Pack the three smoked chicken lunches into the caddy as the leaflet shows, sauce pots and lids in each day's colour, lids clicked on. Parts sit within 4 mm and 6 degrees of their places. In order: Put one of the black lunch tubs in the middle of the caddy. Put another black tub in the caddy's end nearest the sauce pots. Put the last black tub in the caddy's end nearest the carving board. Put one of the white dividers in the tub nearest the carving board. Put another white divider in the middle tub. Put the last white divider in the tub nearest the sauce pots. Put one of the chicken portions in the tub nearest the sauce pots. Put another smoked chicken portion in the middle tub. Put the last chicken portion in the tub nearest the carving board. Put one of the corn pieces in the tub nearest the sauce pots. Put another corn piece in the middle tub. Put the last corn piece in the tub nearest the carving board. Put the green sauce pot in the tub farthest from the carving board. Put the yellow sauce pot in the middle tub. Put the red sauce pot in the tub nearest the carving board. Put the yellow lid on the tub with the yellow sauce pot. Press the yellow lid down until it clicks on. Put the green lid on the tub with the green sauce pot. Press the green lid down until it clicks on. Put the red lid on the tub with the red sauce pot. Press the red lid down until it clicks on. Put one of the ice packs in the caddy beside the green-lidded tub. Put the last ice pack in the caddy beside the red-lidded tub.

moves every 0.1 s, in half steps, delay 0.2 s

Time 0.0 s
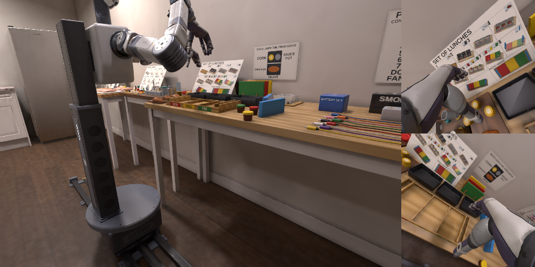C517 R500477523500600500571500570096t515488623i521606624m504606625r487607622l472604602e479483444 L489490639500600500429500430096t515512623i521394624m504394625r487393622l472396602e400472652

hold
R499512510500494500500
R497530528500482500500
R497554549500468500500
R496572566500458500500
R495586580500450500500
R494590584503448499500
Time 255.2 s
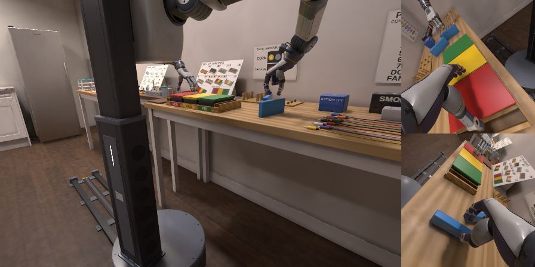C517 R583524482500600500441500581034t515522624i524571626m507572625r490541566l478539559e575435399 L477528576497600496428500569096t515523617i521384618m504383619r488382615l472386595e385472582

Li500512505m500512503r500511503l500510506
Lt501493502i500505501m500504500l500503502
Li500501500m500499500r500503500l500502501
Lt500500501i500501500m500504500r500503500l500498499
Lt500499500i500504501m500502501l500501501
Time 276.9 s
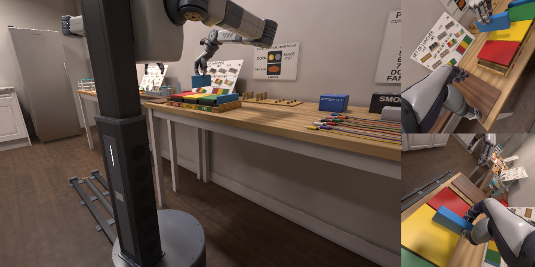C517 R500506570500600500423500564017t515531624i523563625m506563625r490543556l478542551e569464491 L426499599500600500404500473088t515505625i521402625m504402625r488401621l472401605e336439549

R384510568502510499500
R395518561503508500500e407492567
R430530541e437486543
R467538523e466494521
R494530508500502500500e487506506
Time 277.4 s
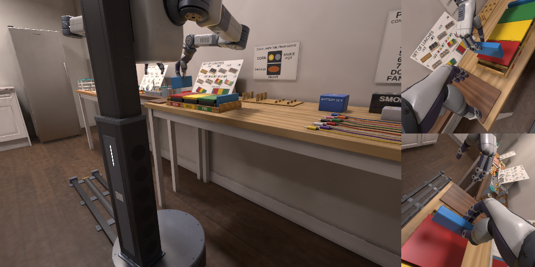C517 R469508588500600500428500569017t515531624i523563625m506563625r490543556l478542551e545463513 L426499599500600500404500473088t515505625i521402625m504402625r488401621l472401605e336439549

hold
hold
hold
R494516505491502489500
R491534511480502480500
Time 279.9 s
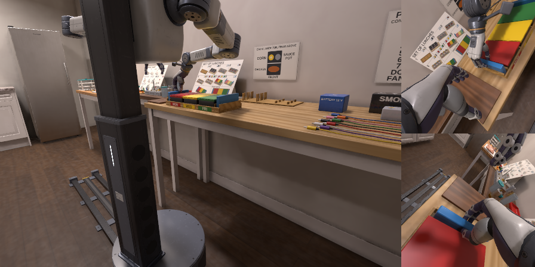C517 R465530591499600500430499571017t514531624i523563625m506563625r490543556l478542551e538472514 L426499599500600500404500473088t515505625i521402625m504402625r488401621l472401605e336439549

Rt500497500i500503500m500503500
Rt500496500i499504500m500504500
hold
hold
hold
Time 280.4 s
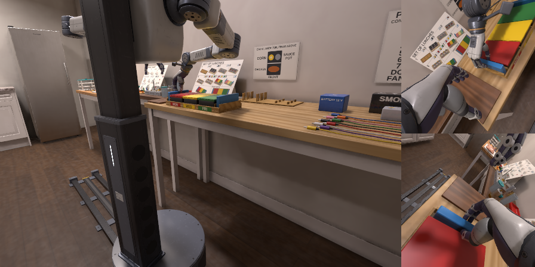C517 R465530591499600500430499571024t514528624i523566625m506567625r490543556l478542551e538472514 L426499599500600500404500473088t515505625i521402625m504402625r488401621l472401605e336439549

Rt500499500
hold
hold
Rt500499500
hold
R500502500
Rt500499500
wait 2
R505474496e513480500
R512442487e529464497
R534412469i500501500r500498502l500499501e557452483
R552406447t500500501i501501500r500499504l501498505e578454465
R565406434l500498504e584454454
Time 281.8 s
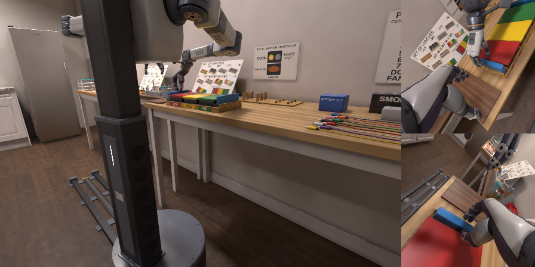C517 R466525590499600501430499571027t514526623i523568625m506568625r490543556l478542551e541469514 L426499599500600500404500473088t515505625i521402625m504402625r488401621l472401605e336439549

R566416433t501500501r500499506l501498504e577454452
R554436446l500499504
R535458464r500499505l501500504
R516478481r500500502
Rr500500502
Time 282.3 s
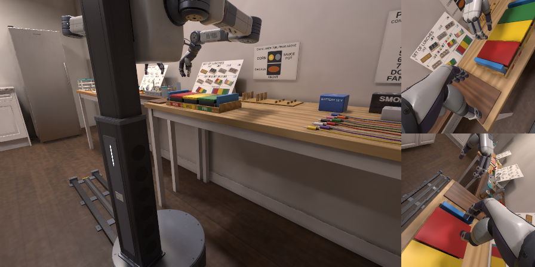C517 R481503575499600501430498571028t515526625i524569625m506568625r490540563l479539556e560458503 L426499599500600500404500473088t515505625i521402625m504402625r488401621l472401605e336439549

R500500500l500500501
hold
hold
hold
hold
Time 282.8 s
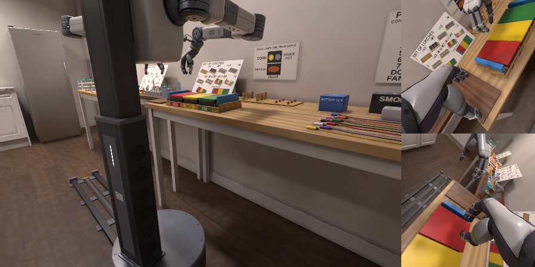C517 R483500573499600500430499571028t515526625i524569625m506568625r490540566l479539559e562456501 L426499599500600500404500473088t515505625i521402625m504402625r488401621l472401605e336439549

hold
hold
hold
hold
hold
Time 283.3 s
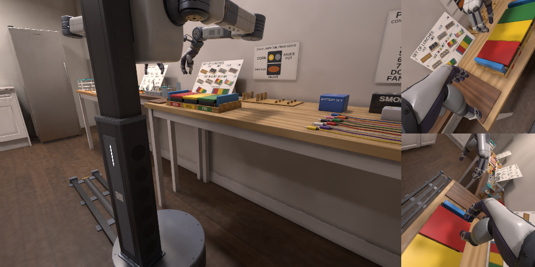C517 R483500573499600500430499571028t515526625i524569625m506568625r490540566l479539560e562456501 L426499599500600500404500473088t515505625i521402625m504402625r488401621l472401605e336439549

hold
hold
hold
hold
hold
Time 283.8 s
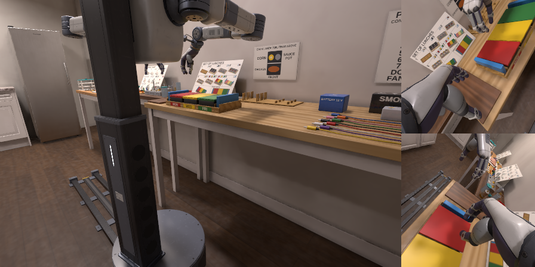C517 R483500573499600500430499571028t515526625i524569625m506568625r490540566l479539560e562456501 L426499599500600500404500473088t515505625i521402625m504402625r488401621l472401605e336439549

done
